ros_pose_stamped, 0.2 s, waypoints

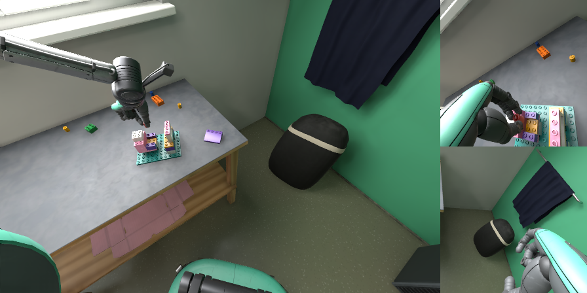R 380 -298 355, 1 0 -100, 100 0 1, 28, tips 16 17 107, 16 76 108, 7 43 74, -10 40 66, -22 40 59. L 511 352 136, 0 1 -100, -52 -85 -1, 7, tips 15 -36 124, 24 -58 126, 6 -57 125, -10 -43 56, -22 -42 51. Base. Head 12 40. Camera 175 18 507, 59 16 -79, 20 -98 -4
right_pose: {position: {x: 0.3795, y: -0.2976, z: 0.3554}, orientation: {x: 0.708, y: 0.706, z: 0.003, w: 0.002}}
right_gripper: {position: 0.0275}
right_thumb: {thumb_x: 0.0160, thumb_y: 0.0172, thumb_z: 0.1067}
right_index: {index_x: 0.0163, index_y: 0.0761, index_z: 0.1077}
right_middle: {middle_x: 0.0066, middle_y: 0.0434, middle_z: 0.0742}
right_ring: {ring_x: -0.0097, ring_y: 0.0401, ring_z: 0.0661}
right_little: {little_x: -0.0217, little_y: 0.0396, little_z: 0.0592}
left_pose: {position: {x: 0.5105, y: 0.3522, z: 0.1362}, orientation: {x: -0.963, y: 0.270, z: 0.000, w: 0.003}}
left_gripper: {position: 0.0069}
left_thumb: {thumb_x: 0.0151, thumb_y: -0.0357, thumb_z: 0.1245}
left_index: {index_x: 0.0241, index_y: -0.0584, index_z: 0.1259}
left_middle: {middle_x: 0.0059, middle_y: -0.0569, middle_z: 0.1245}
left_ring: {ring_x: -0.0104, ring_y: -0.0431, ring_z: 0.0558}
left_little: {little_x: -0.0221, little_y: -0.0422, little_z: 0.0509}
base: {forward: 0.0000, left: 0.0000, turn_left: 0.000}
head: {pan: 0.210, tilt: 0.697}

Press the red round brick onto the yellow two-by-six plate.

right_pose: {position: {x: 0.3796, y: -0.2981, z: 0.3554}, orientation: {x: 0.708, y: 0.706, z: 0.003, w: 0.002}}
right_gripper: {position: 0.0277}
right_thumb: {thumb_x: 0.0153, thumb_y: 0.0167, thumb_z: 0.1067}
right_index: {index_x: 0.0163, index_y: 0.0757, index_z: 0.1077}
right_middle: {middle_x: 0.0066, middle_y: 0.0431, middle_z: 0.0736}
right_ring: {ring_x: -0.0097, ring_y: 0.0401, ring_z: 0.0659}
right_little: {little_x: -0.0215, little_y: 0.0396, little_z: 0.0592}
left_pose: {position: {x: 0.4939, y: 0.3149, z: 0.1231}, orientation: {x: -0.982, y: 0.187, z: 0.004, w: 0.001}}
left_gripper: {position: 0.0000}
left_thumb: {thumb_x: 0.0170, thumb_y: -0.0480, thumb_z: 0.1206}
left_index: {index_x: 0.0223, index_y: -0.0499, index_z: 0.1229}
left_middle: {middle_x: 0.0055, middle_y: -0.0524, middle_z: 0.1222}
left_ring: {ring_x: -0.0101, ring_y: -0.0425, ring_z: 0.0558}
left_little: {little_x: -0.0217, little_y: -0.0423, little_z: 0.0510}
